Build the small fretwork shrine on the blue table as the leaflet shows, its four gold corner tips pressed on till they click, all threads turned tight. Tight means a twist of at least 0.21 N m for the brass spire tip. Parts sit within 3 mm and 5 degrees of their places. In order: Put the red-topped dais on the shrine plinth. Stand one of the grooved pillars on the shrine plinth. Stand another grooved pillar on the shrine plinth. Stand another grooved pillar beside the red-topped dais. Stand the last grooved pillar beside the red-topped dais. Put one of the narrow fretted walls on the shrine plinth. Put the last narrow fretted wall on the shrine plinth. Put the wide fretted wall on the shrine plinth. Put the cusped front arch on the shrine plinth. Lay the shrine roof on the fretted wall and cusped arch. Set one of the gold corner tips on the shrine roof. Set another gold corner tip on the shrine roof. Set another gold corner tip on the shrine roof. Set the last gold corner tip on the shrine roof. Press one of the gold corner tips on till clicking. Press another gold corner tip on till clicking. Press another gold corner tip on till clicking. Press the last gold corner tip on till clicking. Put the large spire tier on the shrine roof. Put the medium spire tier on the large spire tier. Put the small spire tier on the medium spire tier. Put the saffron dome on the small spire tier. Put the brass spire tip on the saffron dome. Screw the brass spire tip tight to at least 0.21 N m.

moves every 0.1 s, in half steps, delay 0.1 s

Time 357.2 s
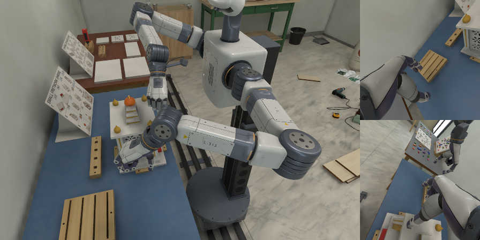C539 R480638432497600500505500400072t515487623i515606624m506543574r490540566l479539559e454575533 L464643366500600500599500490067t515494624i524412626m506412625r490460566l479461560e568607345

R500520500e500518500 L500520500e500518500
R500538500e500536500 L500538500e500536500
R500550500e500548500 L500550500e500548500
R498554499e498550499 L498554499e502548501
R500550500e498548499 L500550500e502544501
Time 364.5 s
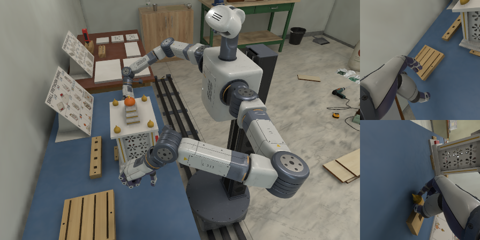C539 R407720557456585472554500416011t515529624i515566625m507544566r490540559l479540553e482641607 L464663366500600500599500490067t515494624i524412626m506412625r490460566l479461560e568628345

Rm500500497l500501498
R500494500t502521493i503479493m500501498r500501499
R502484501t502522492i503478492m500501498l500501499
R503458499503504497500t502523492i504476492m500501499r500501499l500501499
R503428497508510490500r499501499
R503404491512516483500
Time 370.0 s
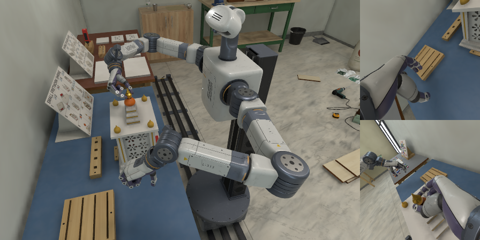C539 R440638464572551453442508419012t516528624i516566626m507545563r490542556l478542551e456623579 L464663366500600500599500490067t515494624i524412626m506412625r490460566l479461560e568628345

R488480509t500489500i500511500m500499505r500500503l501498504
R478464514i500509500m500498507r500499503l500499503
R472460518t500494500i500505500m500498508r500499507l501498506
R480470514m500500506
R492486506m500501504l500500503
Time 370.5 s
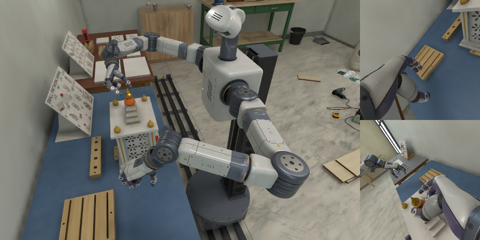C539 R436632467572551454442508419028t515517624i515577626m507543569r490540560l478540554e456621579 L464663366500600500599500490067t515494624i524412626m506412625r490460566l479461560e568628345

R498496499r500500502l500500502
Rm500500502r500500502l500500502
Rr500500502
hold
Rr500500501
hold
R500502500
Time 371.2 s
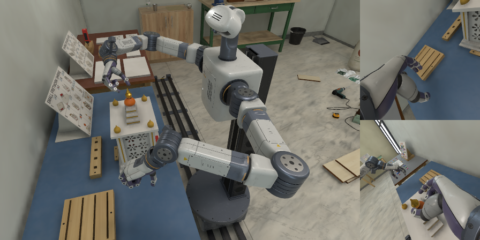C539 R435630467572551454442508419028t515517624i516577626m507543574r490540566l478539559e456620578 L464663366500600500599500490067t515494624i524412626m506412625r490460566l479461560e568628345

R502502501
hold
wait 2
Rt500499500i500501500
Rt499493501i501509501m499501511
Rt499483501i504519501m498513533
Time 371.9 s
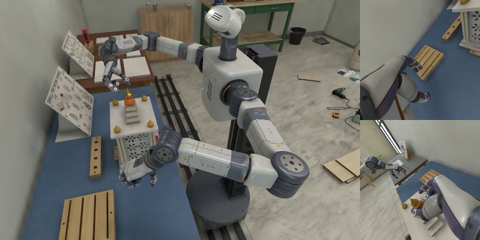C539 R435630467572551454442508419028t515517624i516577626m507543575r490540566l478539559e456620579 L464663366500600500599500490067t515494624i524412626m506412625r490460566l479461560e568628345

Rt500475500i505522500m499544548
Rt500477498i506520498m500558539
Ri505512497m501545518
Rm501525501
Rm501511499
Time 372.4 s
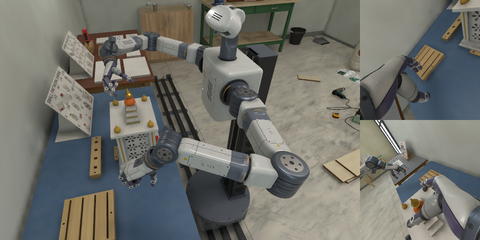C539 R435630467572551454442508419096t515489623i523603625m506598626r490540566l478539559e456620579 L464663366500600500599500490067t515494624i524412626m506412625r490460566l479461560e568628345

Ri501503499
Rt500502501i500501500m500499501
R500494500501498503500t500516501i500490500m500487500
R498484499506496508500m500488500
R501476496510492519500t501513501i500490500m500489500e497464484
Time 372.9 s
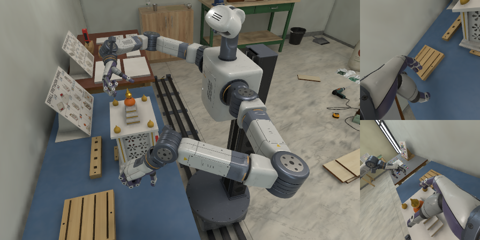C539 R435630468572552455443508418088t514494624i523597626m506598625r490540566l478539559e456620579 L464663366500600500599500490067t515494624i524412626m506412625r490460566l479461560e568628345

R505472493514488526500i501491499m500488500e495456477
R507472492517486531500t500506499i500489500m500488500e498450476
R507474492518486534500t500500498i500489500m500488500
R507480492518486534500t500506499i500488500m500489500
R509482493516486533500t500509500i500495500m500495500
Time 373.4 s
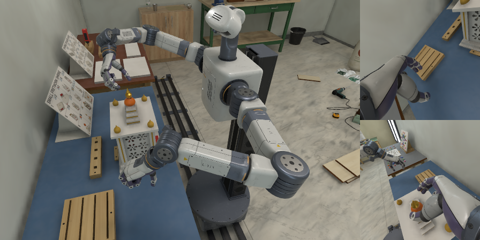C539 R436624467561574470450506414059t515507625i523581626m506580625r490540566l478539559e456610573 L464663366500600500599500490067t515494624i524412626m506412625r490460566l479461560e568628345

R509484493514486533500t500510500i500495500m500495500
R509484493513486534500t499500500i500499500m500499500
R510486491513486534500t500504499i500494499m500494499r500500499
R512488491513486536500t500504500i500499500m500499500r500500501
R511492493513486536500r500500501
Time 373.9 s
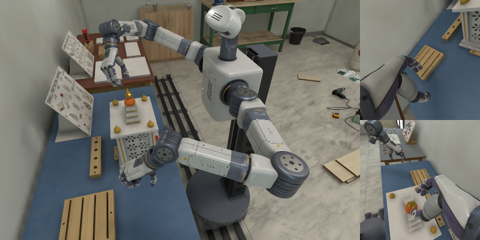C539 R437621465539591486459503409043t515515624i524573625m506573625r490540566l478539559e456601568 L464663366500600500599500490067t515494624i524412626m506412625r490460566l479461560e568628345

R511494493513486536500t500504500i500499500m500499500r500500501e510466489
R511500493511488536500i500501500m500501500e511470493
R508506494509488535500e511474498
R508512496508488531500
R505514498506490525500
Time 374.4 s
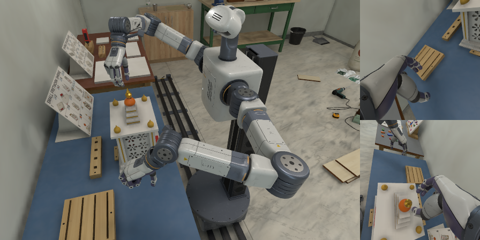C539 R438621464509600498469501405039t515520624i524574625m506574625r490540567l478539559e459594566 L464663366500600500599500490067t515494624i524412626m506412625r490460566l479461560e568628345

R503514499503494516500
hold
R500502500
hold
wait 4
Re500500500 Le498510499
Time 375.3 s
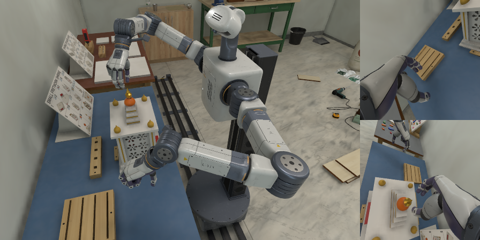C539 R439623464500600500473500404039t515520624i524574625m506574625r490540567l478539559e459593566 L464663366500600500599500490067t515494624i524412626m506412625r490460566l479461560e568628345

hold
Re500500500 Le498514499
hold
Re500500500 Le497514501
hold
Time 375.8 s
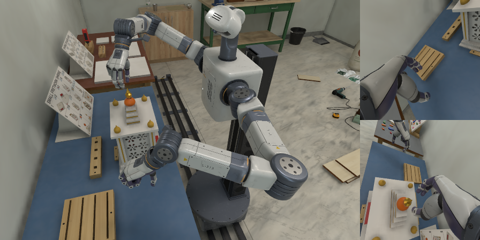C539 R439623464500600500473500404039t515520624i524574625m506574625r490540567l478539559e459593566 L464663366500600500599500490067t515494624i524412626m506412625r490460566l479461560e567630345

Re500500500 Le496516501
hold
Le495520502
Le493522502
Le493528502
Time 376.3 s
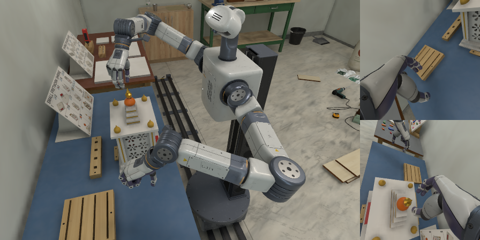C539 R439623464500600500473500404039t515520624i524574625m506574625r490540567l478539559e459593566 L464663366499600500599501490067t515494624i524412626m506412625r490460566l479461560e567633345

Le490532503
Le488538504
Le485546505
Le480550508
R500500500
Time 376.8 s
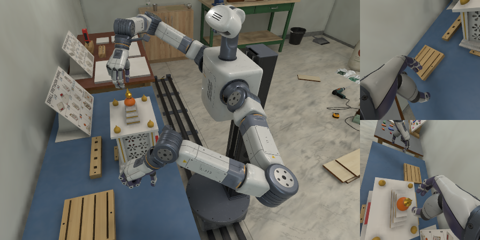C539 R439623464500600500473500404039t515520624i524574625m506574625r490540567l478539559e459592566 L464663366499600500599501490067t515494624i524412626m506412625r490460566l479461560e564642346

hold
hold
hold
L500498511500504506500t500488500i500510500m500512500e508502501
L500496525502508513500
L501496540505512523500t500489500i500510500m500512500
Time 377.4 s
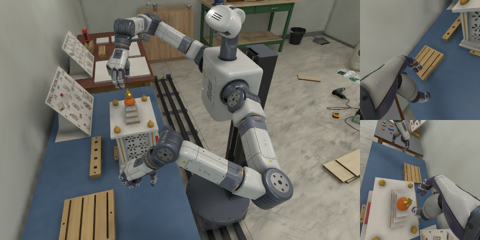C539 R439623464500600500473500404039t515520624i524574625m506574625r490540567l478539559e459592566 L464663367498600500599502489063t515492624i524414626m506414626r490460566l479461560e563646347

L499492551506516530500t500497500
L500492559507518534500t500498500i500505500m500503500
L498492561507518534500t500501500i500501500m500501500
L499494557510518533500t500495499i500504499m500504499
L498494554510518531500t500498500i500501500m500501500
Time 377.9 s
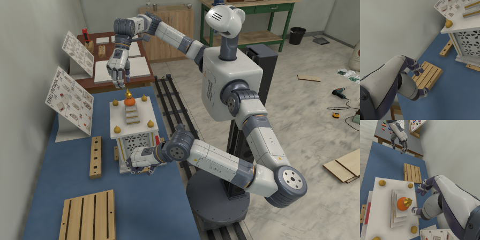C539 R439623464500600500473500404039t515520624i524574625m506574625r490540567l478539559e459592566 L463661380474596506594527476041t515482624i524425626m506426626r490460566l479461560e573646348

L500494555512518532500t500494499i500504499m500503499
L499494557512518532500t500500501i500499500m500498500
L499494557514518533500t500501500i500499500
L497494556515518531500i500499500
L495496556515518531500t500501500
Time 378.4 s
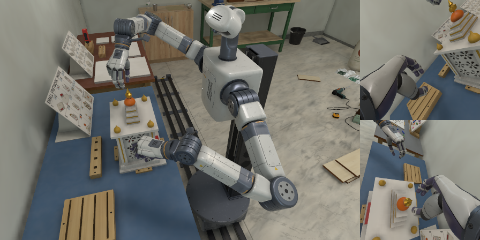C539 R439623464500600500473500404039t515520624i524574625m506574625r490540567l478539559e459592566 L462659395450584520578554467037t515479624i524427625m506427625r490460566l479461560e575667356

L495496556515518529500
L497496556517518529500
L497494556517520529500
L495498556520518528500
R500500500 L495500551520518528500
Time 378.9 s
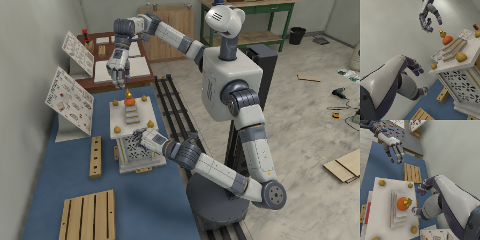C539 R439623464500600500473500404039t515520624i524574625m506574625r490540567l478539559e459592566 L460657409435565540555576465038t515480624i524427625m506427625r490460566l479461560e574683366

L495508549520518526500
L495518545520518526500
L496534537523518525500
L496544530523518525500
L497548520518516521500
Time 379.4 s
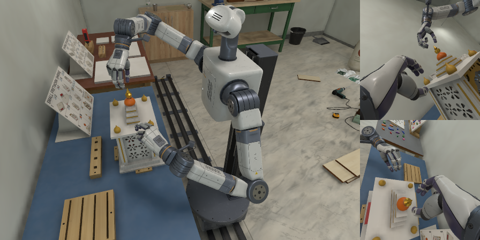C539 R439623464500600500473500404039t515520624i524574625m506574625r490540567l478539559e459592566 L459659422431540560530592474038t515480624i524427625m506427625r490460566l479461560e568701387

L499544510514512515500
L501530503
hold
hold
L500500500500500500500
